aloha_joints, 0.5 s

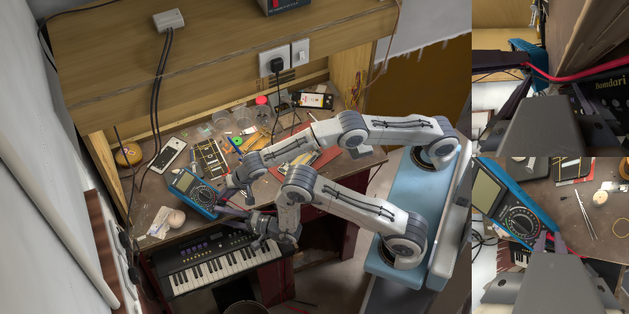R joints -37 59 52 -17 44 98, 860 195 51, 47 11 -87, -67 -60 -44, 16. L joints 5 62 119 0 -86 -86, 857 237 -2, 99 9 -9, -8 -8 -99, 80. Torso joints 585. Camera 296 999 1597, 31 -50 -81, -90 -42 -9
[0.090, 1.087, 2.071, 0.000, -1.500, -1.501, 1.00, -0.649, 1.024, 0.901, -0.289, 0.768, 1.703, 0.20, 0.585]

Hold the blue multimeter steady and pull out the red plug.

[0.091, 1.093, 2.082, -0.001, -1.446, -1.502, 1.00, -0.659, 0.975, 0.941, -0.294, 0.781, 1.716, 0.00, 0.584]
